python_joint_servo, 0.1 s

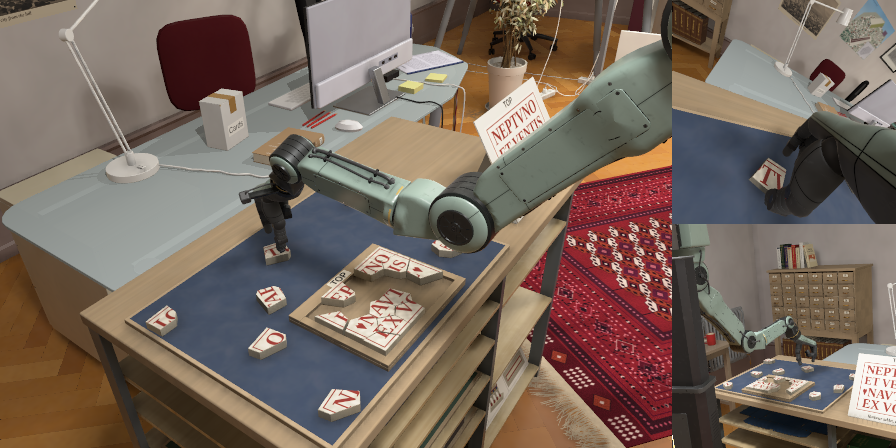R joints 19 34 63 -18 -65 32, 745 -274 71, 0 1 -100, 67 -74 -1, 38, tips 20 16 148, 19 95 150, 8 52 89, -13 49 79. Torso joints 751. Base. Camera 275 681 777, 27 -79 -55, -96 -29 -5
arm.servo_j([0.335, 0.592, 1.097, -0.318, -1.128, 0.560])
arm.gripper.move(0.038)
arm.move_thumb(0.020, 0.016, 0.148)
arm.move_index(0.019, 0.095, 0.150)
arm.move_middle(0.008, 0.052, 0.089)
arm.move_ring(-0.013, 0.049, 0.079)
torso.move(0.751)
base.move(0.000, 0.000, 0.000)

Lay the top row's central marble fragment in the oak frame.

arm.servo_j([0.329, 0.600, 1.071, -0.342, -1.118, 0.585])
arm.move_ring(-0.014, 0.049, 0.079)
